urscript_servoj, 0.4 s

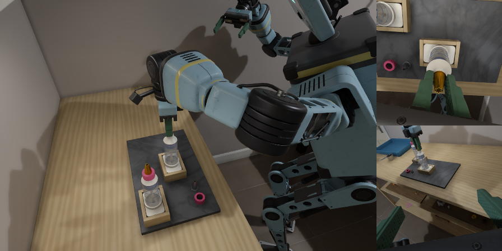R joints 90 46 -20 115 -72 79 -14, 472 -158 329, 19 88 -44, 97 -22 -1, 110. L joints -12 121 47 100 -68 87 62, 489 389 194, 0 0 -100, 51 -86 0, 18. Torso joints 369. Camera 211 879 662, 31 -71 -63, -92 -39 -1
servoj([1.5645, 0.7959, -0.3520, 1.9998, -1.2543, 1.3818, -0.2439]) # right
rq_move(0) # right
servoj([-0.2100, 2.1130, 0.8206, 1.7493, -1.1829, 1.5159, 1.0854]) # left
rq_move(212) # left
set_torso([0.369])

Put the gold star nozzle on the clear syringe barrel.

servoj([-0.2094, 2.1134, 0.8200, 1.7479, -1.1798, 1.5166, 1.0849]) # left
rq_move(166) # left
